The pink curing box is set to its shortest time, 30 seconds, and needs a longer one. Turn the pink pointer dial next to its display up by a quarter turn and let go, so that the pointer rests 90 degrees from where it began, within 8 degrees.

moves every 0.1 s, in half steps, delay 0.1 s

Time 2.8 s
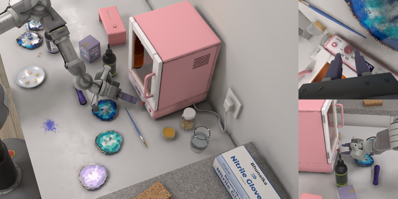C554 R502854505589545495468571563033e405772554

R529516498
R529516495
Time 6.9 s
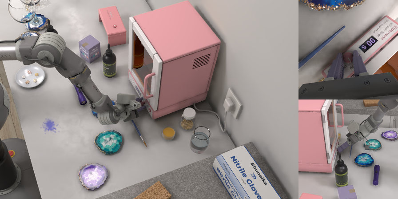C554 R509859505555552566464443574026e428763487

R498500501523498510500
R498500501518498507500
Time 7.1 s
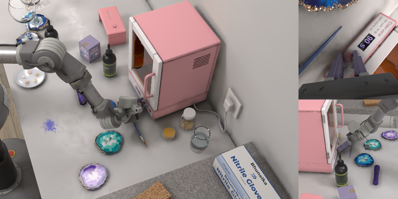C554 R509859505552548571467435568026e428766484

hold
R498500501
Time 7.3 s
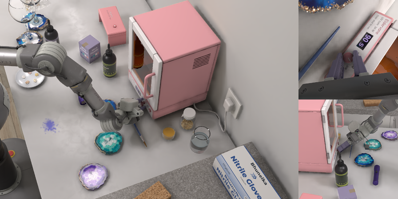C554 R509859505550545574469430564026e428768483

hold
hold
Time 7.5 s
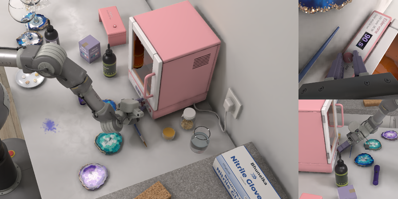C554 R509859505550544574470428563026e428769482

R498500501500500500510
R498500501500500500508
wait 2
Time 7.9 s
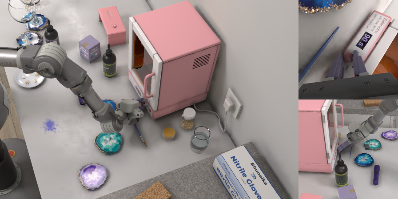C554 R509859506550544574470428563031e428769482

R499496498
R497494492
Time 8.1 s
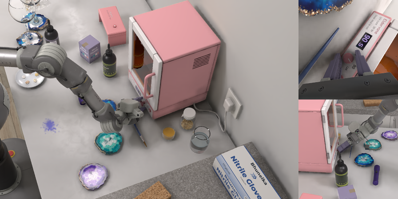C554 R509859506550544574470428563036e428769482

R491488484
R485480477
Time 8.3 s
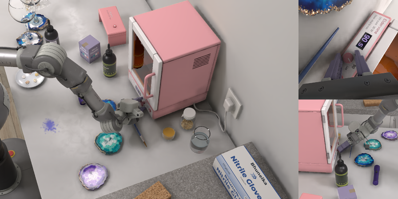C554 R509859505550544574470428563034e428768482

R479468469500500500511
R472458461e493458490
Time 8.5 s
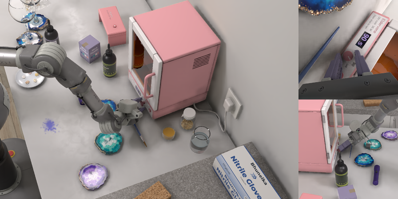C554 R507857503550544574470428563034e428767481

R470450455
R469448456
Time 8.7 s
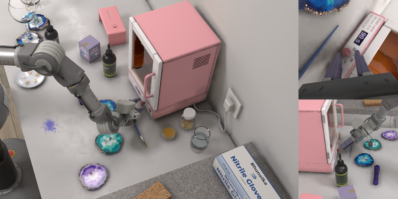C554 R505854500550544574470428563034e427763480

R474452462
R481462472
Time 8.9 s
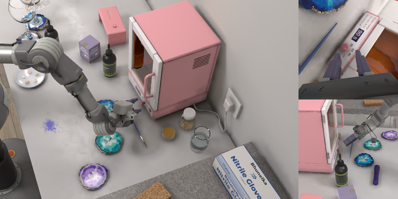C554 R503849496551544574470428563045e426758479

R488474484
hold
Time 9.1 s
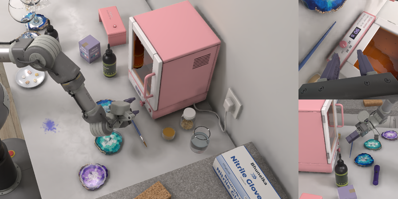C554 R501845493551544574470428563045e425755478

hold
hold
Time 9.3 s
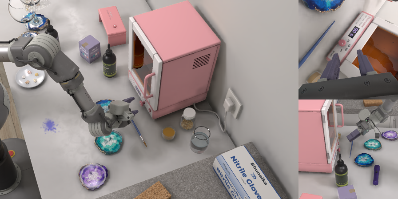C554 R500844492550544574470428563045e424753478

hold
hold
